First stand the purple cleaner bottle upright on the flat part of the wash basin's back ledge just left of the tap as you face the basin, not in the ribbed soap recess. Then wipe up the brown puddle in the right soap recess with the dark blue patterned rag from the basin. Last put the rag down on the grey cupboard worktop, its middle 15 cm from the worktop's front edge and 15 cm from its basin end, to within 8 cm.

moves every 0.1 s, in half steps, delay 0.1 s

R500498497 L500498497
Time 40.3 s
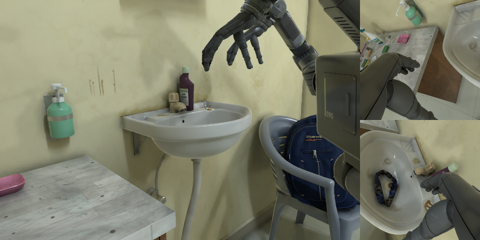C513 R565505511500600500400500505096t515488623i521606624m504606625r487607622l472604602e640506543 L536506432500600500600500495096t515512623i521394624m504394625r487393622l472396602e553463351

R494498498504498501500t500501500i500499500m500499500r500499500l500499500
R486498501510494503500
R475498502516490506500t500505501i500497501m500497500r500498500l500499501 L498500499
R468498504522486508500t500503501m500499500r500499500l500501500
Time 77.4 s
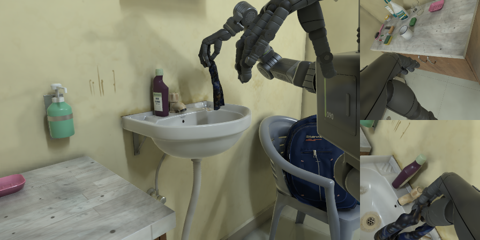C513 R529506507485599504404484522000t505554618i520545623m502562629r487548621l473549609e601511545 L542506341500600500600500495096t515512623i521394624m504394625r487393622l472396602e589501278

hold
hold
hold
hold
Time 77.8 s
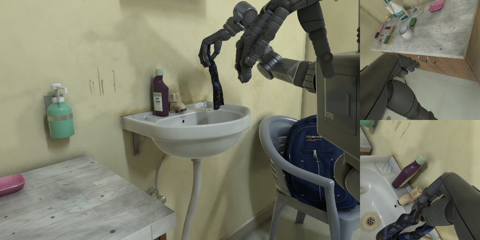C513 R529506507485599504404484522000t505554618i520545623m502562629r487548621l473549609e601511545 L542506341500600500600500495096t515512623i521394624m504394625r487393622l472396602e589501278

hold
hold
hold
hold
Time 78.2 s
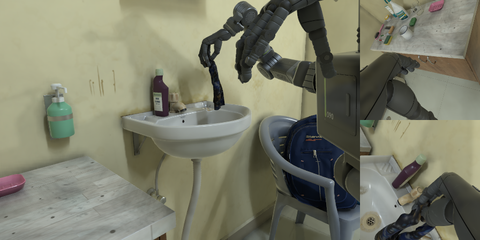C513 R529506507485599504404484522000t505554618i520545623m502562629r487548621l473549609e601511545 L542506341500600500600500495096t515512623i521394624m504394625r487393622l472396602e589501278

hold
hold
hold
hold
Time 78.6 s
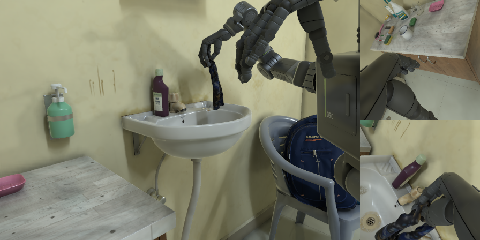C513 R529506507485599504404484522000t505554618i520545623m502562629r487548621l473549609e601511545 L542506341500600500600500495096t515512623i521394624m504394625r487393622l472396602e589501278

hold
hold
hold
hold
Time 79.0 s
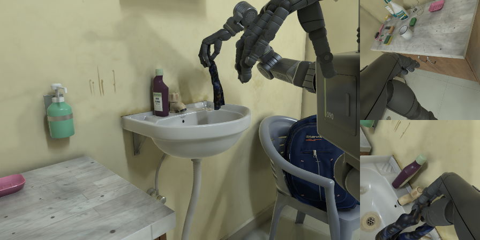C513 R529506507485599504404484522000t505554618i520545623m502562629r487548621l473549609e601511545 L542506341500600500600500495096t515512623i521394624m504394625r487393622l472396602e589501278

hold
hold
R498498522506504502500
R495498546513506506500
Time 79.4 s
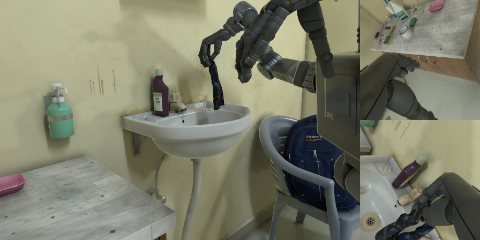C513 R529506509484599506404484523000t505554618i520545623m502562629r487548621l473549609e602511545 L542506341500600500600500495096t515512623i521394624m504394625r487393622l472396602e589501278

R492500572518510510500
R489500590524512512500
R489500600528514513500
R489500600528514513500t511505499i500498499m502486494
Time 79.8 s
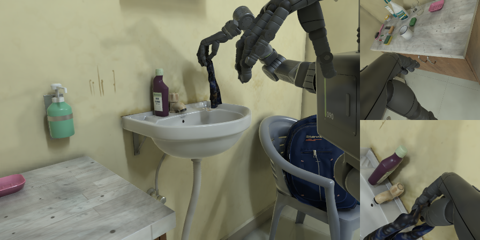C513 R527506527478595523408472527000t505554618i520545623m502563629r487548621l473549609e610514547 L542506341500600500600500495096t515512623i521394624m504394625r487393622l472396602e589501278

R492502587522512511500t511508497i500496498m502485493
R494502573516510509500t511511496i500495498m502484493
R495504561509506505500t511509497
R498508556t510503500i500499500m501487494
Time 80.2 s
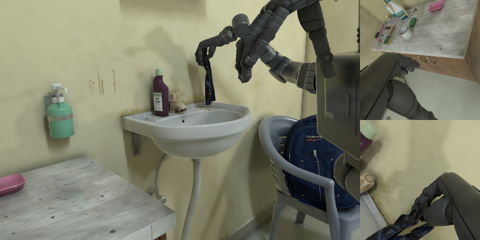C513 R525506544474590535412463529000t506554619i521545623m503563629r487548621l473549609e617516547 L542506341500600500600500495096t515512623i521394624m504394625r487393622l472396602e589501278

R499516548502500501500m501486494
R499528541
R502552528i499499499
R505572512e548514499
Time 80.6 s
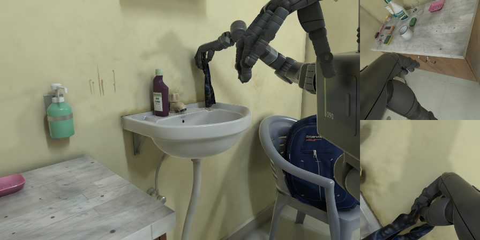C513 R525513553474590536412463529000t506554619i521545623m503562629r487548621l473549609e624518547 L542506341500600500600500495096t515512623i521394624m504394625r487393622l472396602e589501278

R506584502
R504586501
R504586501
R504588501
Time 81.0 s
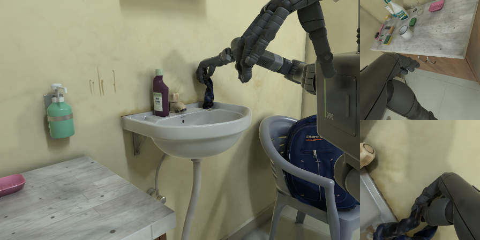C513 R526531554474589536412463529000t506554619i520545622m503563629r487548621l473549609e634519546 L542506341500600500600500495096t515512623i521394624m504394625r487393622l472396602e588501278

R506588500
R506584500
R504572501e514504496
R503558500
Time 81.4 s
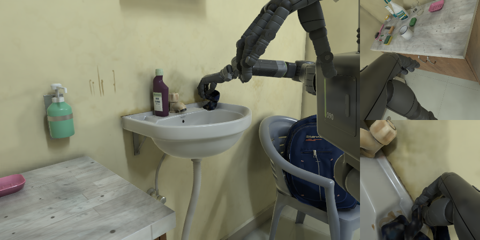C513 R528548554474589536412463529000t506554619i520545622m503563629r487548621l473549609e639519545 L542506341500600500600500495096t515512623i521394624m504394625r487393622l472396602e588501278

R503540500
R501528498
R501522498
R504520495
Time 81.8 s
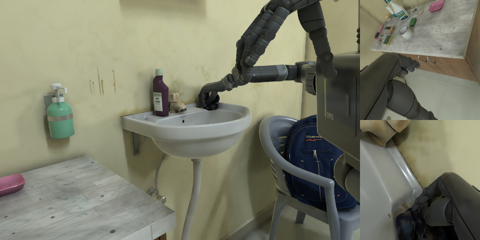C513 R528555554474589536412462529000t506554619i520545622m503563629r487548621l473549609e640519544 L542506341500600500600500495096t515512623i521394624m504394625r487393622l472396602e588501278

R507514488
R512508479
R515508473t511507498i500497499m502485493
R512508473t511510497i500495498m502484493
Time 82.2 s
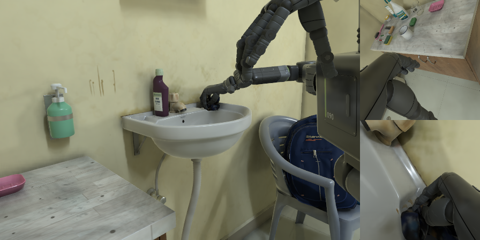C513 R530557551473589537412462528000t506554619i521546623m503563629r487548621l473549609e642519544 L542506341500600500600500495096t515512623i521394624m504394625r487393622l472396602e588501278

R501508474t511513494i499493497m502483492l500499500
R487508478t512516492i499491495m502482491
R476508491t512519490i499490495m502481491
R474508507t512520489i498490495
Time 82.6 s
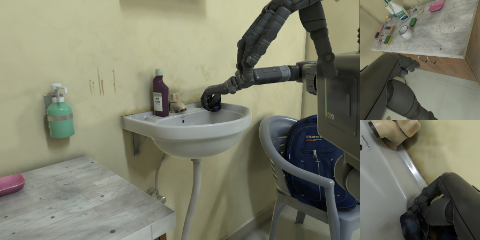C513 R529557547473589536412462529000t507554619i522544622m505563629r487548621l473548609e640519544 L542506341500600500600500495096t515512623i521394624m504394625r487393622l472396602e588501278

R473508517
R475508523m500480490
R475508526
R477508528
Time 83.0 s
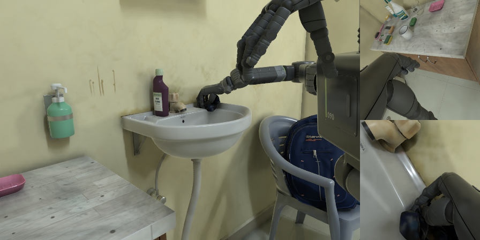C513 R525557551473589536412462529000t505554618i520543622m503563629r487548621l473548609e636519545 L542506341500600500600500495096t515512623i521394624m504394625r487393622l472396602e588501278

R478508529
R484508528
R496508530
R508508531
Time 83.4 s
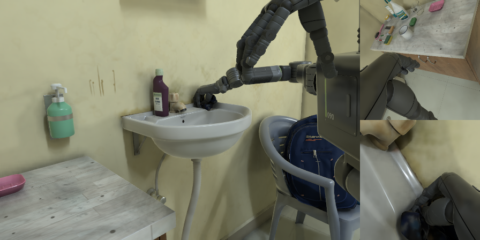C513 R522557555473589536412462528000t505554618i520543622m503562629r487548621l473548609e634519546 L542506341500600500600500495096t515512623i521394624m504394625r487393622l472396602e588501278

R516508537
R519510540
R522510536
R521510534e524506494
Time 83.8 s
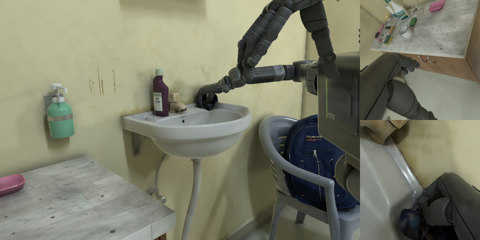C513 R526556558473589536412462528000t505554618i520544622m503562629r487548621l473548609e639519545 L542506340500600500600500495096t515512623i521394624m504394625r487393622l472396602e588501278

R508508522 L496498505
R491508511
R483508499
R479508490
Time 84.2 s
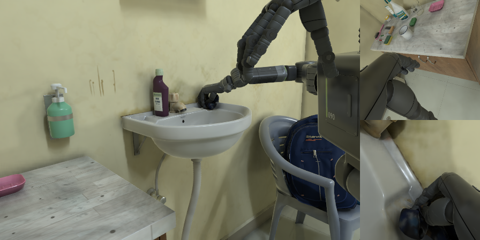C513 R527556559473589537412462529000t505554618i520543622m503562629r487548621l473548609e639520545 L542506341500600500600500495096t515512623i521394624m504394625r487393622l472396602e588501278

R477508481
R481508473
R487508468
R497508469 L499500502
